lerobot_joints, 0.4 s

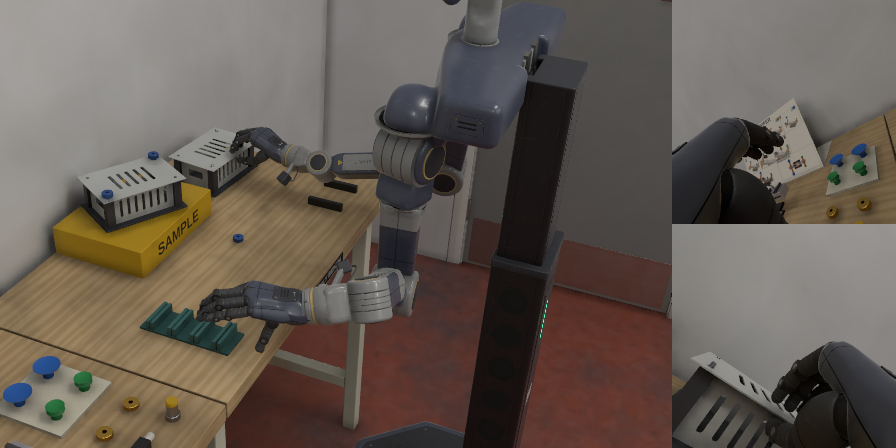R joints 38 18 -50 67 -121 -19 136, 664 -234 944, 81 -8 -57, 57 -5 82, 14, tips 15 32 125, 21 61 125, 4 61 125, -12 62 122, -28 64 109. L joints 73 4 25 116 72 -87 -59, 262 518 1077, 61 21 -77, -72 -26 -64, 96, tips 15 12 123, 21 -106 124, 4 -106 125, -13 -107 122, -28 -104 102. Torso joints 680. Base. Camera -312 1518 2009, 31 -78 -54, -92 -39 4
{"right_j1.pos": 38.4, "right_j2.pos": 17.8, "right_j3.pos": -50.3, "right_j4.pos": 66.8, "right_j5.pos": -121.1, "right_j6.pos": -18.6, "right_j7.pos": 135.9, "right_grip.pos": 15, "right_thumb_x.pos": 14.6, "right_thumb_y.pos": 32.0, "right_thumb_z.pos": 124.6, "right_index_x.pos": 21.2, "right_index_y.pos": 61.4, "right_index_z.pos": 125.2, "right_middle_x.pos": 3.5, "right_middle_y.pos": 61.4, "right_middle_z.pos": 125.0, "right_ring_x.pos": -12.1, "right_ring_y.pos": 62.0, "right_ring_z.pos": 121.8, "right_little_x.pos": -27.5, "right_little_y.pos": 63.6, "right_little_z.pos": 109.2, "left_j1.pos": 73.3, "left_j2.pos": 3.8, "left_j3.pos": 25.0, "left_j4.pos": 115.5, "left_j5.pos": 71.8, "left_j6.pos": -87.4, "left_j7.pos": -59.3, "left_grip.pos": 100, "left_thumb_x.pos": 15.0, "left_thumb_y.pos": 12.0, "left_thumb_z.pos": 123.1, "left_index_x.pos": 21.1, "left_index_y.pos": -105.6, "left_index_z.pos": 124.2, "left_middle_x.pos": 4.0, "left_middle_y.pos": -106.2, "left_middle_z.pos": 125.3, "left_ring_x.pos": -12.6, "left_ring_y.pos": -106.9, "left_ring_z.pos": 121.5, "left_little_x.pos": -28.1, "left_little_y.pos": -104.4, "left_little_z.pos": 102.2, "t1.pos": 680.0, "forward.pos": 0.0, "left.pos": 0.0, "turn_left.pos": 0.0}

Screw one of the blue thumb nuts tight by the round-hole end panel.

{"right_j1.pos": 35.6, "right_j2.pos": 11.6, "right_j3.pos": -40.1, "right_j4.pos": 78.3, "right_j5.pos": -110.9, "right_j6.pos": -10.1, "right_j7.pos": 118.3, "right_grip.pos": 15, "right_thumb_x.pos": 14.5, "right_thumb_y.pos": 31.4, "right_thumb_z.pos": 124.7, "right_index_x.pos": 21.2, "right_index_y.pos": 61.5, "right_index_z.pos": 125.2, "right_middle_x.pos": 3.5, "right_middle_y.pos": 61.4, "right_middle_z.pos": 125.0, "right_ring_x.pos": -12.1, "right_ring_y.pos": 62.2, "right_ring_z.pos": 121.9, "right_little_x.pos": -28.0, "right_little_y.pos": 63.9, "right_little_z.pos": 109.2, "left_j1.pos": 73.3, "left_j2.pos": 3.8, "left_j3.pos": 25.0, "left_j4.pos": 115.5, "left_j5.pos": 71.8, "left_j6.pos": -87.3, "left_j7.pos": -59.3, "left_grip.pos": 100, "left_thumb_x.pos": 15.0, "left_thumb_y.pos": 11.9, "left_thumb_z.pos": 123.1, "left_index_x.pos": 21.1, "left_index_y.pos": -105.6, "left_index_z.pos": 124.2, "left_middle_x.pos": 4.0, "left_middle_y.pos": -106.2, "left_middle_z.pos": 125.3, "left_ring_x.pos": -12.6, "left_ring_y.pos": -106.9, "left_ring_z.pos": 121.5, "left_little_x.pos": -28.2, "left_little_y.pos": -104.4, "left_little_z.pos": 102.2, "t1.pos": 680.0, "forward.pos": 0.0, "left.pos": 0.0, "turn_left.pos": 0.0}
